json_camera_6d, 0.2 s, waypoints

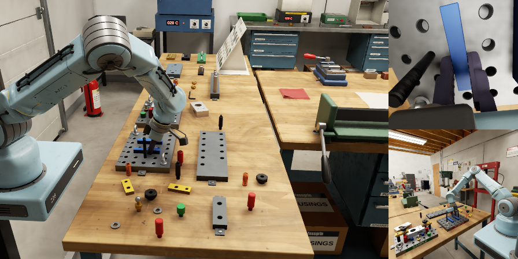R -145 68 1130, -36 83 43, 5 -45 89, 16. Base. Camera 600, 2 -89 -45
{"arm": {"position": [-0.145, 0.068, 1.130], "rotation": [-0.930, -0.347, -0.120, 0.050, -0.446, 0.894], "gripper": 0.016}, "base": [0.000, 0.000, 0.000]}

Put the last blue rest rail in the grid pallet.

{"arm": {"position": [-0.145, 0.068, 1.130], "rotation": [-0.931, -0.345, -0.119, 0.051, -0.446, 0.894], "gripper": 0.030}, "base": [0.000, 0.000, 0.000]}
